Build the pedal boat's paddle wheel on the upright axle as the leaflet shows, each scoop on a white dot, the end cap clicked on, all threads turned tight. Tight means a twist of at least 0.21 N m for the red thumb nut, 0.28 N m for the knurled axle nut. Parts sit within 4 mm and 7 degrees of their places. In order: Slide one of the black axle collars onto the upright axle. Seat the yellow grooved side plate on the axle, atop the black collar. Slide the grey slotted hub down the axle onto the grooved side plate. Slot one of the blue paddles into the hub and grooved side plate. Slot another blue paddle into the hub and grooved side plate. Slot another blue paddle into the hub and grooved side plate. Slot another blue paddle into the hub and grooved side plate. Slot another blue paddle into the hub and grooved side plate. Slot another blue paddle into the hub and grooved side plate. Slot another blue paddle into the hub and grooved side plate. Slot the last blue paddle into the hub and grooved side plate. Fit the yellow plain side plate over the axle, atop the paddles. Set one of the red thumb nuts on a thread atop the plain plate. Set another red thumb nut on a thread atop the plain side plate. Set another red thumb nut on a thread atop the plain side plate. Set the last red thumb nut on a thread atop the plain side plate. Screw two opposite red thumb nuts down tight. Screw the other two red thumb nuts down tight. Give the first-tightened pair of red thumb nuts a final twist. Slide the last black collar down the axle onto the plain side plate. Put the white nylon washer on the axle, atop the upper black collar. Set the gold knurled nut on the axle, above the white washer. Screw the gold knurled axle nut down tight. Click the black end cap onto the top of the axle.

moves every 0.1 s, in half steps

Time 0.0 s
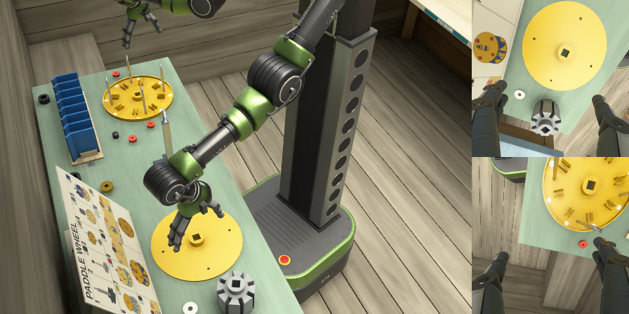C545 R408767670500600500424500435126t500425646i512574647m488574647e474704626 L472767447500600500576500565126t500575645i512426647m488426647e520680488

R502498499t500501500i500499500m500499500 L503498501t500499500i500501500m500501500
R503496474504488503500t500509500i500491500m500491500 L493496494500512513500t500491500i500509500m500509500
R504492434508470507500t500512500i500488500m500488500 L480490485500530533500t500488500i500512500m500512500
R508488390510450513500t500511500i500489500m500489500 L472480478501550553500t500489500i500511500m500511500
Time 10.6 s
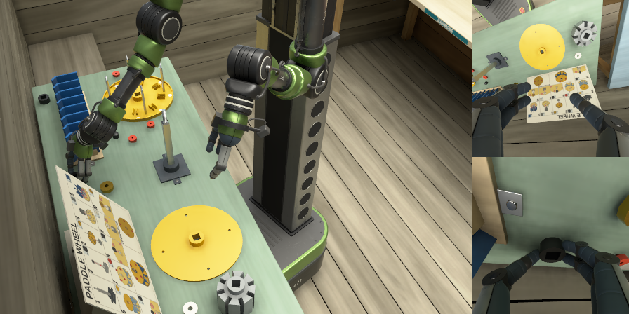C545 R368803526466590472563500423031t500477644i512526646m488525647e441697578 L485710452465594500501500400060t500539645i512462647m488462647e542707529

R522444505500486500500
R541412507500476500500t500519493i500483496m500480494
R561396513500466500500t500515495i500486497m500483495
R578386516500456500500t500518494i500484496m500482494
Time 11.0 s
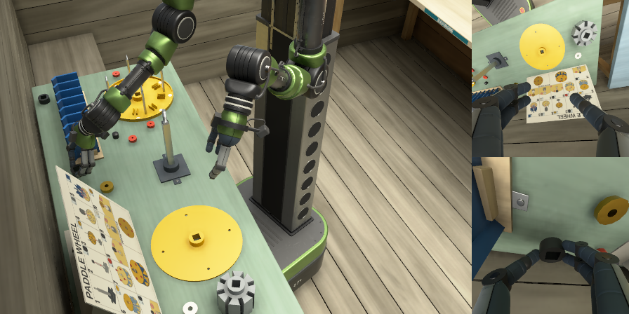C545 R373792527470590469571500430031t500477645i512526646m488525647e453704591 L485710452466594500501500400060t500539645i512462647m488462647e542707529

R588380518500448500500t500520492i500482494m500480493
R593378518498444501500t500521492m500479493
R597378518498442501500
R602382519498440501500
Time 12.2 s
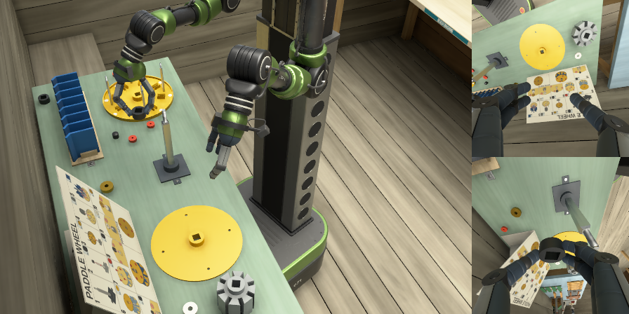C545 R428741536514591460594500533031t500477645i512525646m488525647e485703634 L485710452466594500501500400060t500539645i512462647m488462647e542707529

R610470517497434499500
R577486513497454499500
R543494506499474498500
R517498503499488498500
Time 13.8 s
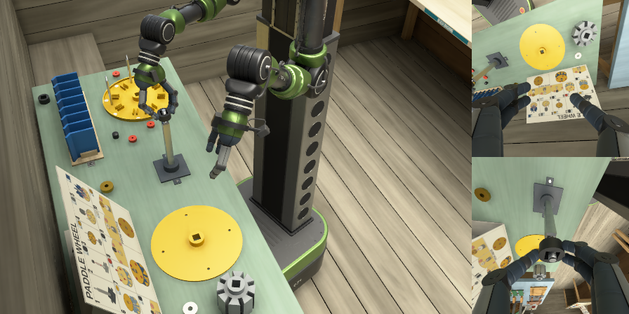C545 R442748538527591468580497560031t500476645i512525646m488525647e487701640 L485710452466594500501500400060t500539645i512462647m488462647e542707529

R501540502
R501536502
R500524500
hold
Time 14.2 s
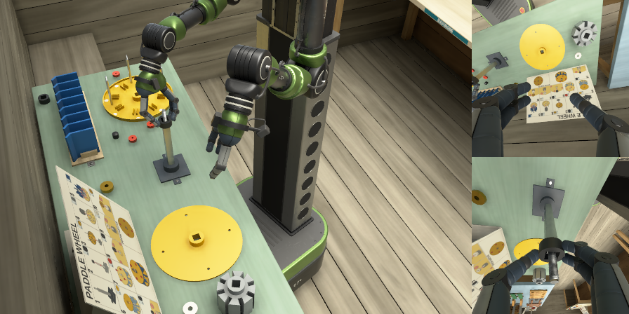C545 R442754538527591468580497560031t500476645i512525646m488525647e488701640 L485710452466594500501500400060t500539645i512462647m488462647e542707529

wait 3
R501500502
hold
R500500500
hold
hold
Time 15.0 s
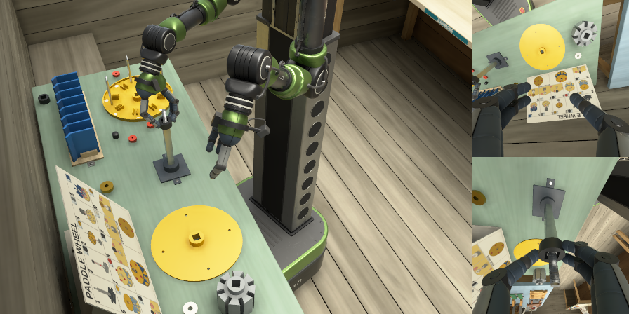C545 R442755538527591468580498560031t500476645i512525646m488525647e488701640 L485710452465594500501500400060t500539645i512462647m488462647e542707529

R500530500
R500558500
R501584502t500516495m500484495
R501590502t500515495m500485495
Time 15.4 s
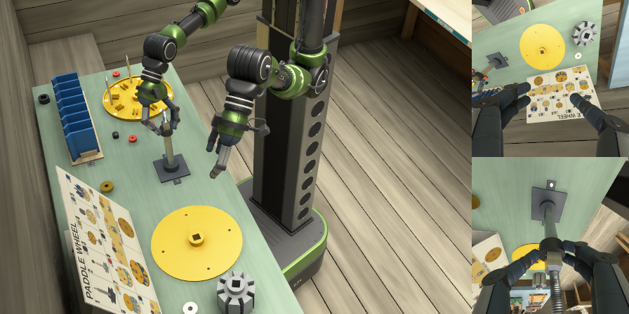C545 R442762538527591468580497560031t500476645i512525646m488525647e487701639 L485710452465594500501500400060t500539645i512462647m488462647e542707529

R500592500
R500592500
R500592500
R500592500t500516495i500486496m500484495
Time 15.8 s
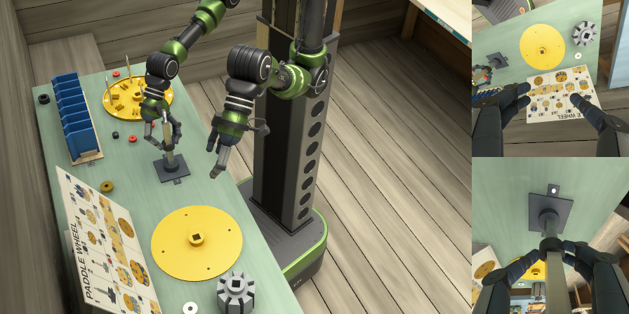C545 R442778538527591468580497560031t500477645i512525646m488525646e486702637 L485710452465594500501500400060t500539645i512462647m488462647e542707529

R500592500t500515496i500487497m500485496
R500588500
R501570502t500516495i500486496m500484495
R500548500t500515495i500487496m500485495
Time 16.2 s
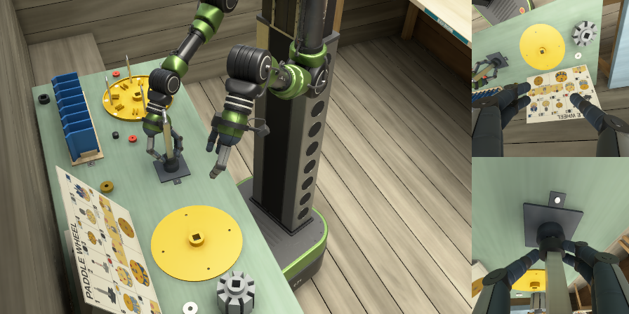C545 R442793538527591468580497560031t500477645i512525646m488525647e483704632 L485710452466594500501500400060t500539645i512462647m488462647e542707529

R501526502t500517494i500485496m500483495
Rt500516495i500486496m500484495
Rt500514495i500487496
Rt500517494i500485495m500483494
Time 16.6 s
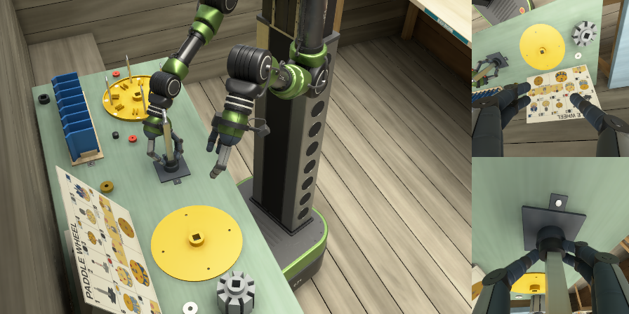C545 R442795538527591468580498560031t500477645i512525646m488525646e482704631 L485710452465594500501500400060t500539645i512462647m488462647e542707529

Rt500519493i500483495m500481494
Rt500521492i500482494m500480493
Rt500511497i500491498m500489498
R500500500t500499500i500500501m500500501
Rt500498500i500501500m500501500
R501498502t500497500i500503500m500502500
Rt500497500i500504500m500503499
Rt500493500i500506500m500505499
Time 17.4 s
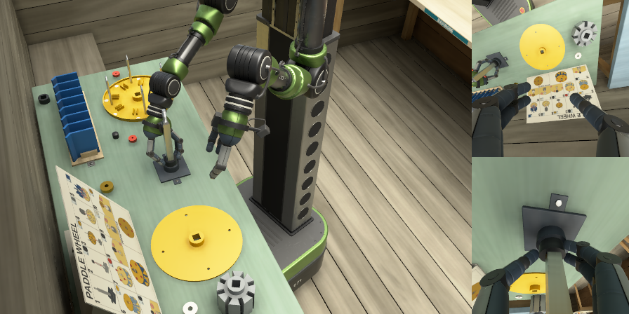C545 R442795538527591468580498560037t500474645i512528646m488528647e482704631 L485710452466594500501500400060t500539645i512462647m488462647e542707529

Rm500505499
Ri500502500m500503500
Rt500498500
hold
R501494502t500495500i500504500m500504500
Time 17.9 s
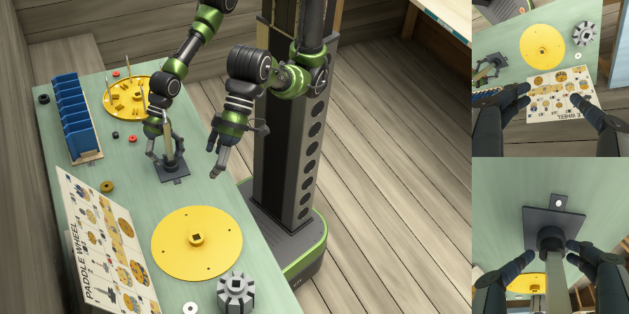C545 R442795538527591468580498560047t500467645i512532646m488532646e482704631 L485710452465594500501500400060t500539645i512462647m488462647e542707529

R494464507t500493500i500506500m500506500
R489426514
R489382514
R494356511
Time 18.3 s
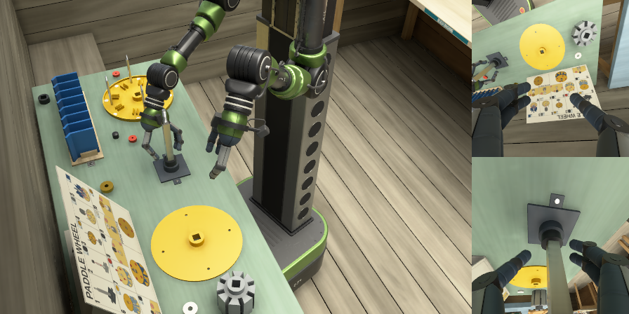C545 R441785540526591468580498560059t500461645i512538646m488537646e486703634 L485710452466594500501500400060t500539645i512462647m488462647e542707529

R499338507
R500334504
R501332502
R502334499501502497500
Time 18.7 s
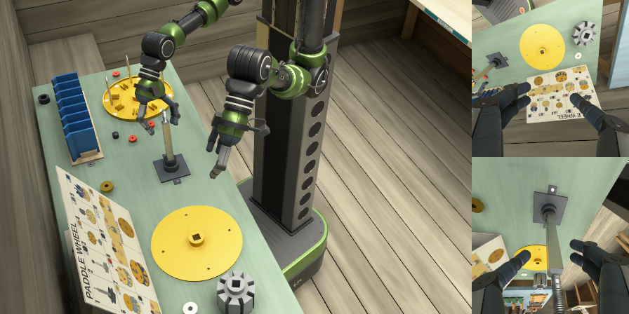C545 R440758540526591468580498560060t500461645i512538646m488538646e489701639 L485710452465594500501500400060t500539645i512462647m488462647e542707529

R498348496498516486500
R495368494493534470500
R483408488486558451500
R472444482481574440500
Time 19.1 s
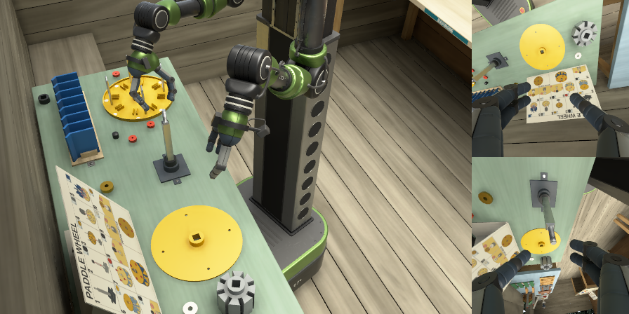C545 R440738539531587462586491550060t500461645i512538646m488538646e490702636 L485710452465594500501500400060t500539645i512462647m488462647e542707529

R458470480477586433500
R446478479477590431500
R433482485477592431500
R422482488477592433500
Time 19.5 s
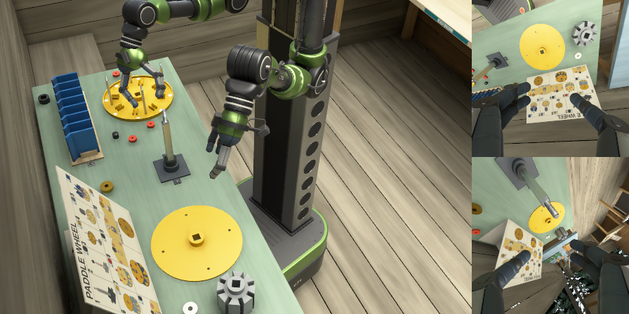C545 R433731535536568436591460509060t500461645i512538646m488538646e491703630 L485710452466594500501500400060t500539645i512462647m488462647e542707529

R411486498477594433500
R401488507476594436500
R394494519476596436500
R390500530477596438500
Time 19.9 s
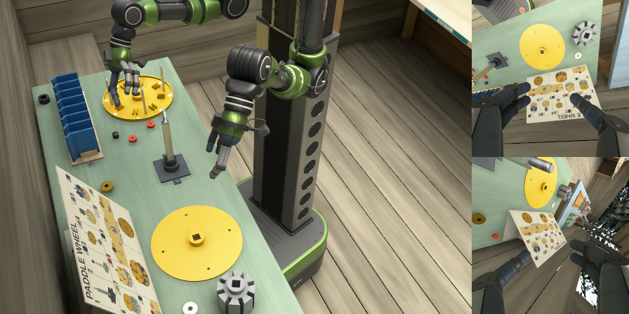C545 R415728534513545412559425470060t500461645i512538646m488538646e491704624 L485710452466594500501500400060t500539645i512462647m488462647e542707529

R387508542477596438500
R386514554477596438500
R388522568477596438500
R392530580480598439500
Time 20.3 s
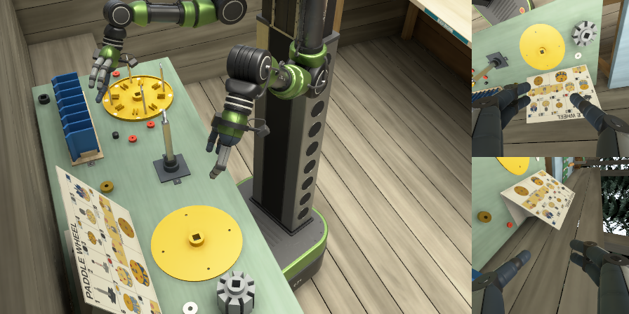C545 R395730542477535409508408463060t500461645i512538646m488538646e489705619 L485710452466594500501500400060t500539645i512462647m488462647e542707529

R398538592480598439500
R407546603480598439500
R419554613480598439500
R430558619482598438500
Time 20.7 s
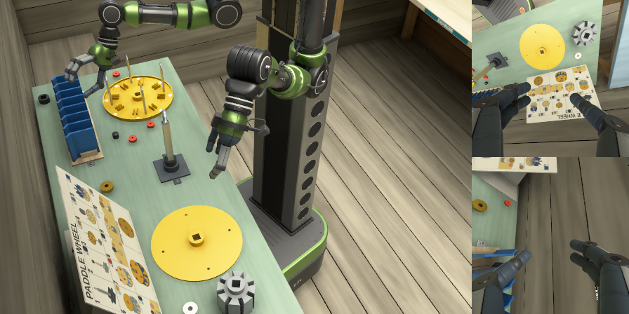C545 R378737558443540428458411483060t500461645i512538646m488538646e486706614 L485710452466594500501500400060t500539645i512462647m488462647e542707529

R446564625482598438500
R459568630484598437500
R476572633484598437500
R490574633484598437500
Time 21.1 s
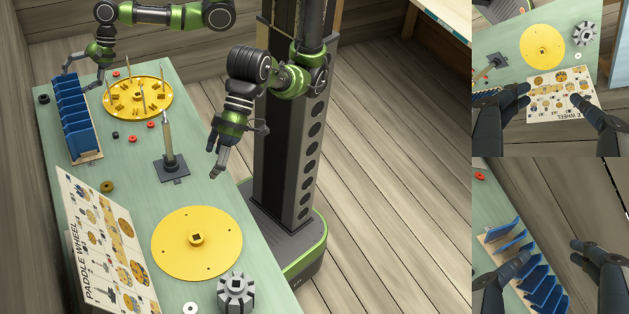C545 R369749580429558460431432524060t500461645i512538646m488538646e483707611 L485710452466594500501500400060t500539645i512462647m488462647e542707529

R507576632484598437500
R520576628485598436500
R536574620485596434500
R549570614484596433500
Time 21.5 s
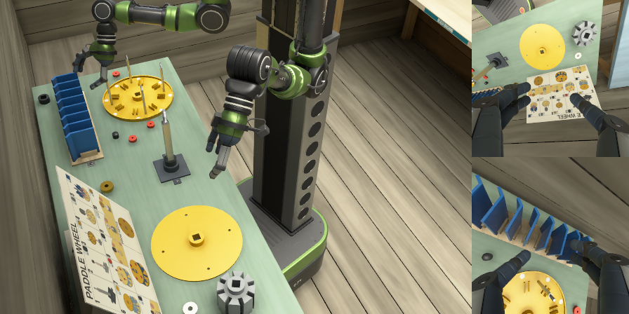C545 R371762602441581491437462567060t500461645i512538646m488538646e479707610 L485710452466594500501500400060t500539645i512462647m488462647e542707529

R560566604484594433500
R571562595483594431500
R577554583484592428500
R583548574483590426500
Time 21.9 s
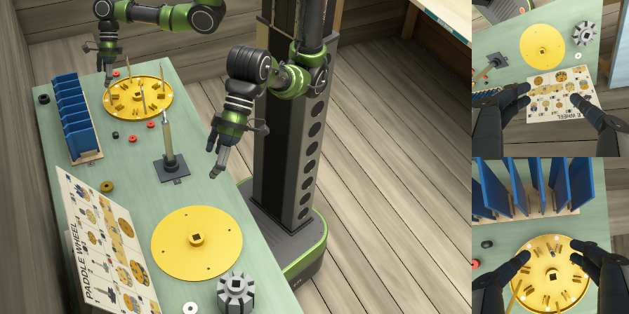C545 R383774619477597505472489595060t500461645i512538646m488538646e473707609 L485710452466594500501500400060t500539645i512462647m488462647e542707529

R586538561482588424500
R586534552482586424500
R578536539482578429500
R566538528484564439500
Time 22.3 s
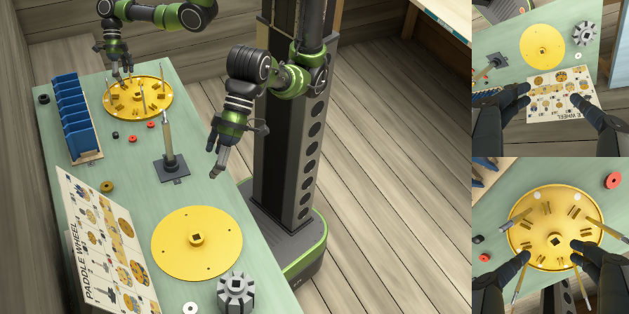C545 R397780628520598495520501598060t500461645i512538646m488538646e466707612 L485710452466594500501500400060t500539645i512462647m488462647e542707529

R545530516489542459500
hold
hold
R503500501501502497500
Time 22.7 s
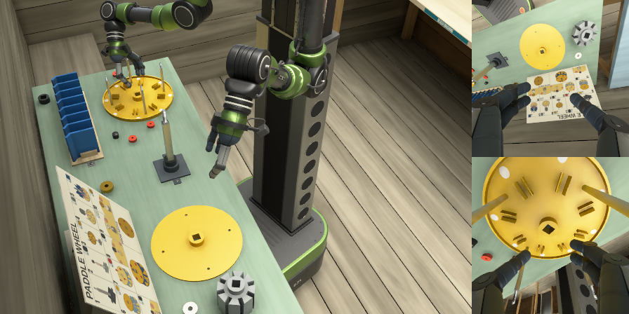C545 R403784629536592485538501593060t500461645i512538646m488538646e462707614 L484710453466594500501500400060t500539645i512462647m488462647e542707529

hold
hold
hold
R502514499
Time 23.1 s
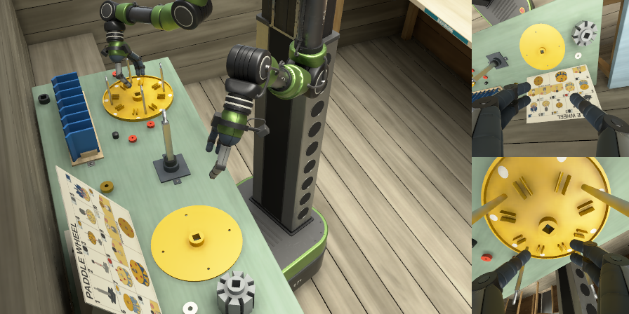C545 R403784629536592485538500592060t500461645i512538646m488538646e462707615 L485710452466594500501500400060t500539645i512462647m488462647e542707529

R502530499
R501544497
R501548497
R501550497501498502500
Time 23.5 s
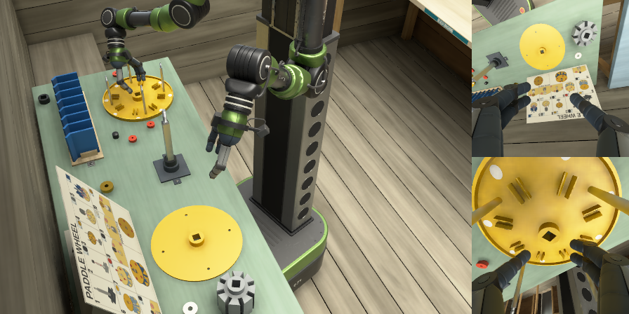C545 R403791629537592485538500593060t500461645i512538646m488538646e460707616 L485710452466594500501500400060t500539645i512462647m488462647e542707529

R499550498
R500548500
R502546499
R503534501t500504500i500497500m500497500
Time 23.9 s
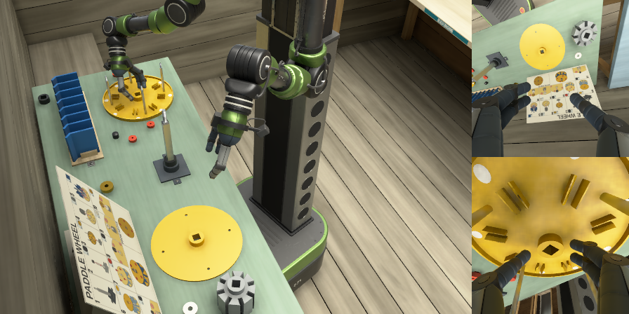C545 R403799629536592486537500593060t500461645i512538646m488538646e456706618 L485710452466594500501500400060t500539645i512462647m488462647e542707529

R503522501t500502500i500498500m500498500
R503510501t500504500i500497500m500497500
R502504499t500500501i500499500m500499500
R502502499498500501500
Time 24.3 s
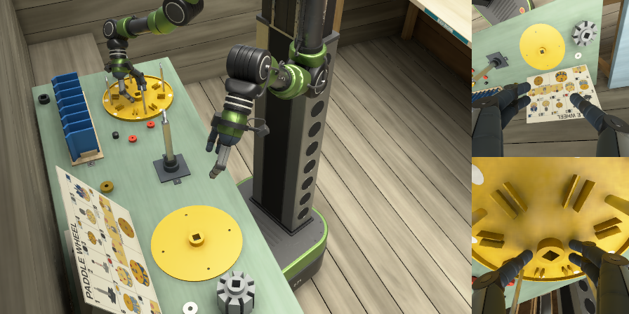C545 R403801629536592486537500593055t500463646i512536646m488536646e455706618 L485710452466594500501500400060t500539645i512462647m488462647e542707529

Rt500507500i500492501m500492500
Rt500512500i500488501m500488500
Rt500512500m500488500
R502502499t500505500i500488500m500495500
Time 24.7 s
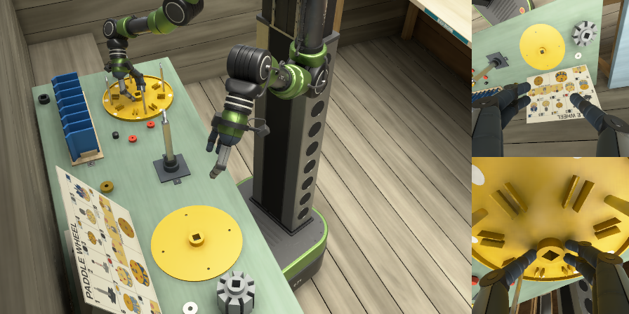C545 R403801629536592486537500593040t500471646i512531647m488527647e455706618 L485710452465594500501500400060t500539645i512462647m488462647e542707529

Rt500505498i500498499m500497499
Rt500514495i500495498m500489497
Rt500522492i500490497m500482495
Rt500524491i500487497m500480494
Rt500524491m500478493
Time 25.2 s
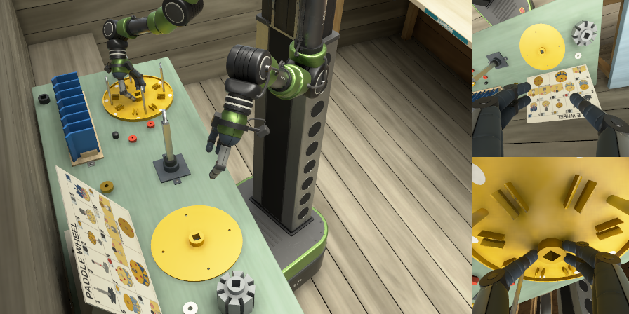C545 R403801629536592486537500593035t500474645i512526645m488527646e455706618 L485710452466594500501500400060t500539645i512462647m488462647e542707529

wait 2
R501464502501498502500
R500430500502496504500
R494408496505486511500
R491412491510474517500
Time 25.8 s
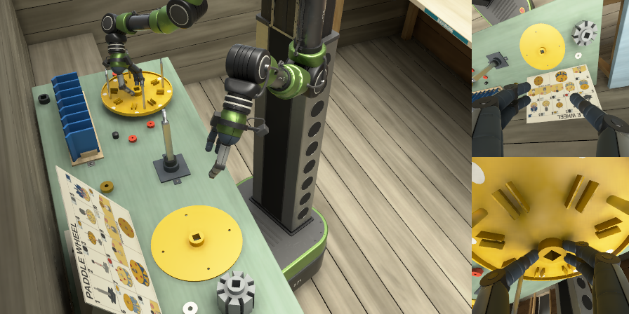C545 R402794629534593488535500594035t500475644i512526646m488528647e460707616 L484710453466594500501500400060t500539645i512462647m488462647e542707529

R489428485515466522500
R485446483516462524500
R483458482516460524500t500522492i500487496m500476492
R481466483516460524500
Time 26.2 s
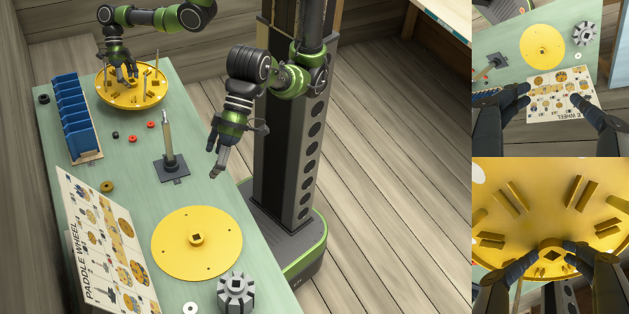C545 R399784626523597502515495599035t500475644i512526646m488528647e467707612 L485710452466594500501500400060t500539645i512462647m488462647e542707529

R480470481516460524500
R482468480513460523500
R483468477513458523500
R480466476513458523500
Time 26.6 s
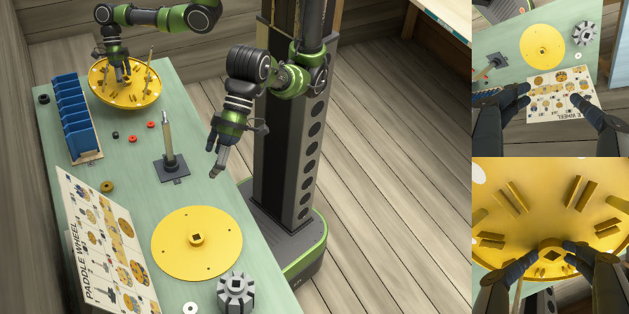C545 R395780623508599514493487599035t500475644i512526646m488528647e472707610 L484710453466594500501500400060t500539645i512462647m488462647e542707529

R481466474513456523500
R480464472512458521500
R479464470512456521500
R481464469512456521500
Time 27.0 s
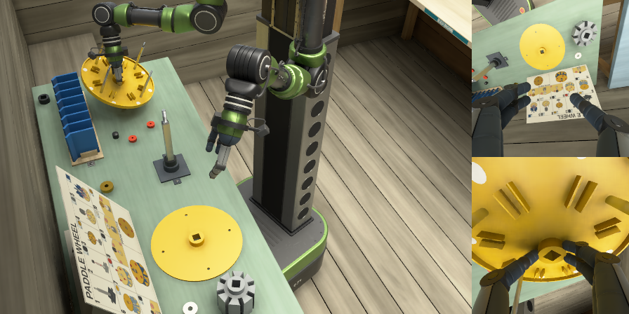C545 R392775619491597521471477593035t500475644i512526646m488528647e476707609 L485710452466594500501500400060t500539645i512462647m488462647e542707529

R480462467511456519500
R482462466511456519500
R483462464511456519500
R484462461511456519500
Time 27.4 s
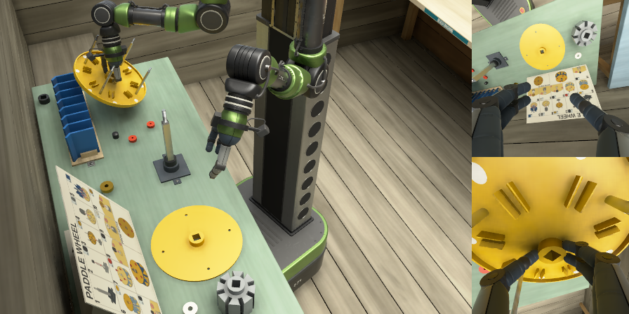C545 R388769614475594523452467581035t500475644i512526646m488528647e479707610 L485710452466594500501500400060t500539645i512462647m488462647e542707529

R485460458511456519500
R487460458512456516500
R489460457512456516500
R490462456512454516500
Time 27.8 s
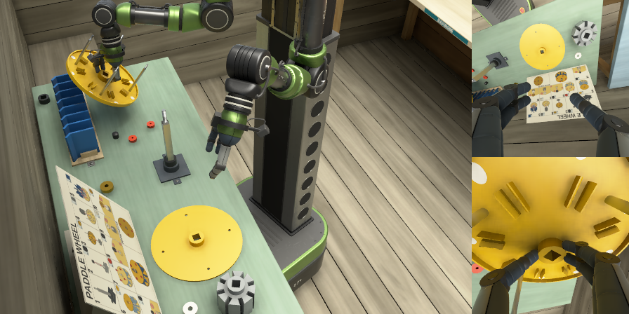C545 R384763606460589521437457564035t500475644i512526646m488528647e482707611 L485710452466594500501500400060t500539645i512462647m488462647e542707529

R491460453510454517500
R492462451509454515500
R494462450509454515500
R499462450511454515500
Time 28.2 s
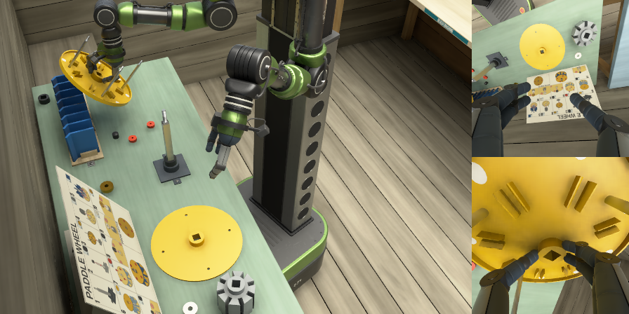C545 R382757598447584514427447543035t500475644i512526646m488528647e484706613 L485710452466594500501500400060t500539645i512462647m488462647e542707529

R500462449511454515500
R502462448511454515500
R504464447511454515500t500521492i500488497m500476491
R506464446511454515500
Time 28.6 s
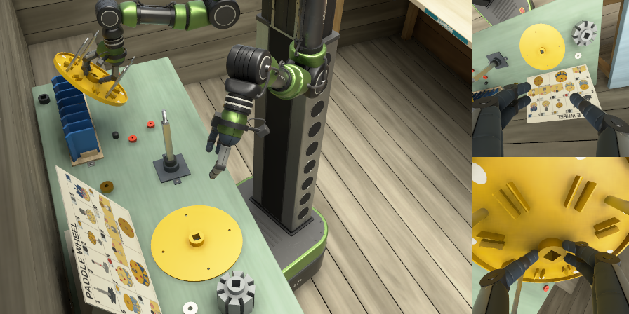C545 R382752589438579503423439519035t500475644i512526646m488528647e485706615 L485710452466594500501500400060t500539645i512462647m488462647e542707529

R509466445511454515500
R512466446511454515500
R517468446510454513500
R516470448512456512500
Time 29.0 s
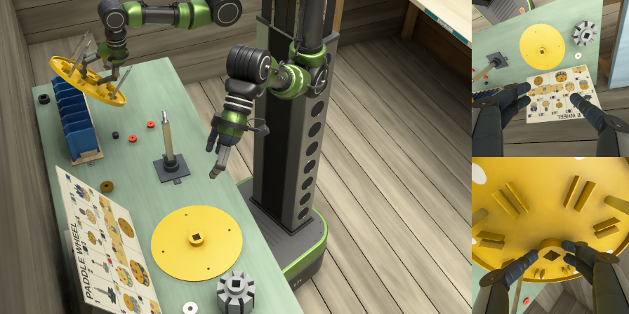C545 R383747580433574491426433494035t500474645i512525646m488527647e486706618 L485710452466594500501500400060t500539645i512462647m488462647e542707529

R512478464508468507500
R509486481504482505500
hold
hold
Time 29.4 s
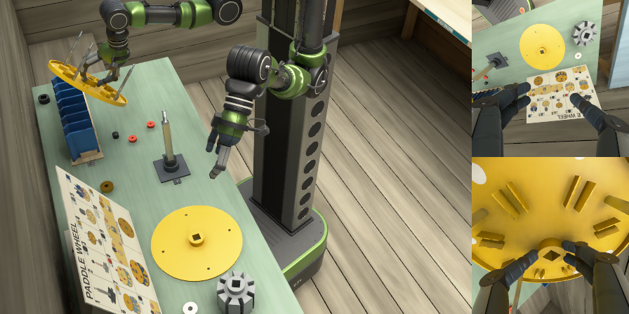C545 R384744575432572485430431482035t500474645i512525646m488527647e486706619 L485710452466594500501500400060t500539645i512462647m488462647e542707529

hold
hold
hold
hold
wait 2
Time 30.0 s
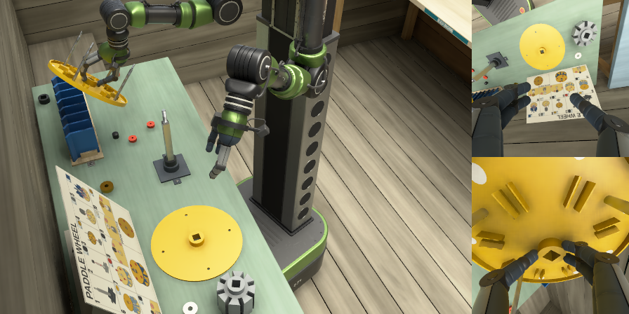C545 R384744575432572484430431482035t500474645i512525646m488527647e486706619 L485710452466594500501500400060t500539645i512462647m488462647e542707529

R510486484504486505500
R518478467508470507500
R524474453511458510500
R529474449512454512500
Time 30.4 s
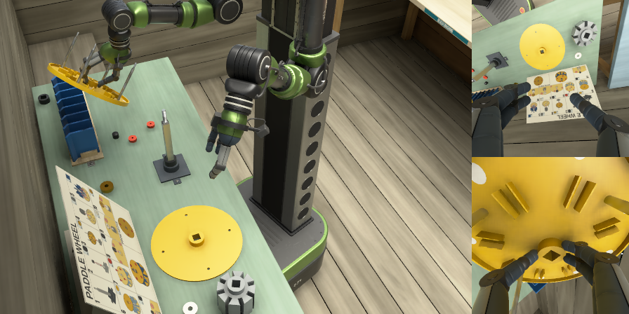C545 R387742569433570477437429468035t500474645i512525646m488527646e486705620 L485710452466594500501500400060t500539645i512462647m488462647e542707529

R531474448512454512500
R533474449514454511500
R535476453514454511500
R536478454514454511500t500522493i500490498m500476491
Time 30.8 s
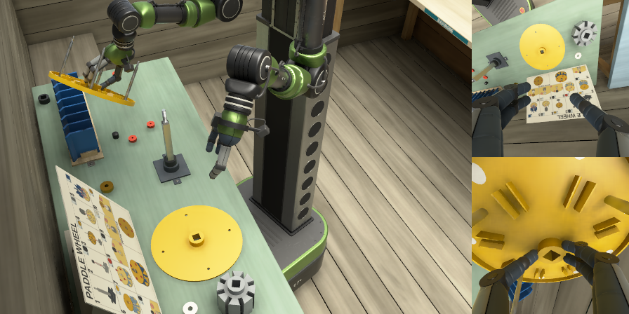C545 R392738560436569465453429447035t500474645i512525646m488527646e485705623 L485710452466594500501500400060t500539645i512462647m488462647e542707529

R539480455514454511500
R541480456516454510500
R542482458516454510500
R543482460516454510500
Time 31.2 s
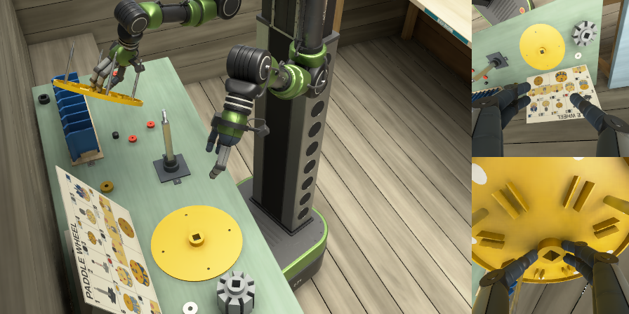C545 R398735553443569455473433431035t500474645i512525646m488527646e484705626 L485710452466594500501500400060t500539645i512462647m488462647e542707529

R545484463516454510500
R547484464516454510500
R549486468518454509500t500523492i500488496m500480493
R549486468518454509500
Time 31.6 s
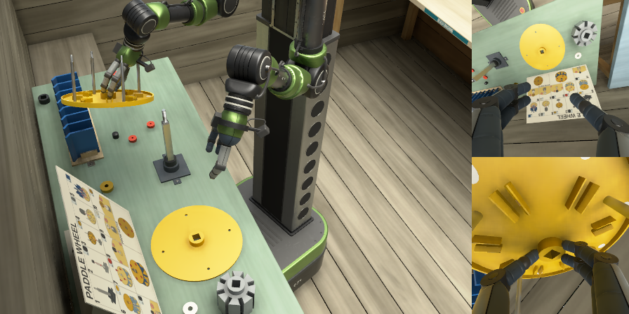C545 R406734546452571448497439421032t500475645i512525646m488524646e483705628 L485710452466594500501500400060t500539645i512462647m488462647e542707529

R549488473519456511500t500521493m500481493
R550490474519456511500
R552492478519456511500t500519494i500489497
R552492480518456509500
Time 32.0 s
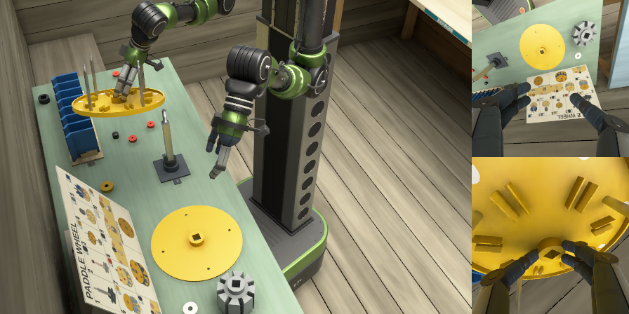C545 R414733542462574445521449417032t500475645i512525646m488524646e481705630 L485710452466594500501500400060t500539645i512462647m488462647e542707529

R551494482519456511500i500490497m500482493
R550494485520456510500
R550494488520456510500
R550494490520456510500
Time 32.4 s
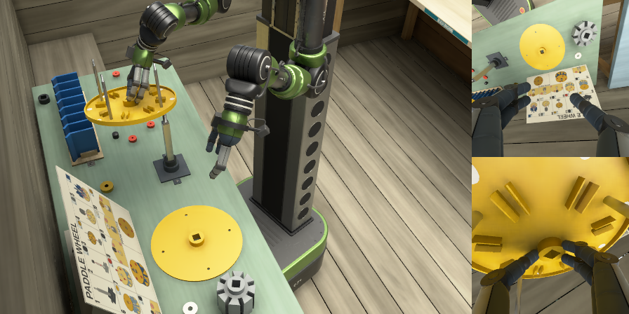C545 R423732539471579445545461420032t500475645i512525646m488524646e478705632 L485710452466594500501500400060t500539645i512462647m488462647e542707529

R552496493520458510500
R551496496521458512500
R550496499521458512500
R548496499522458514500
